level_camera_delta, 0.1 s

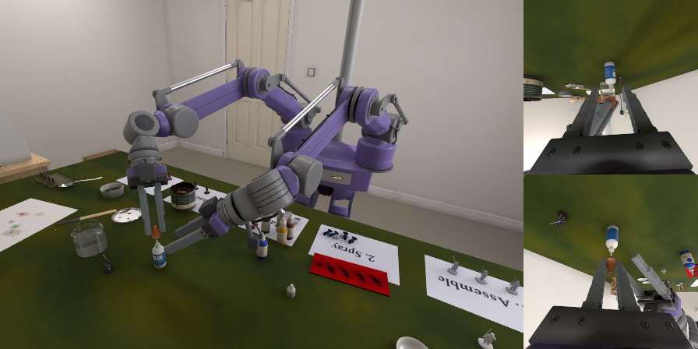R -215 335 441, 27 76 -58, 90 0 43, 16. L -169 356 433, -82 57 8, -9 0 -100, 45. Camera 434, 2 41 91, 100 -5 0

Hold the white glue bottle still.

R500500500500500500484 L486519500
